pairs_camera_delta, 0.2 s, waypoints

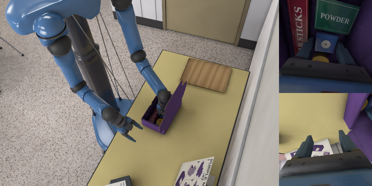R -16 237 1428, 64 56 52, 47 -82 31, 72. L 170 146 1617, 12 58 81, 86 35 -37, 65. Base. Camera 2189, -11 -58 -81

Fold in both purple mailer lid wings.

R: position x=+0 y=+0 z=+0 | L: position x=+0 y=+0 z=+0 rotation rx=+0.0 ry=-0.3 rz=+0.0 | base forward=+0 left=+0 turn_left=+0.0
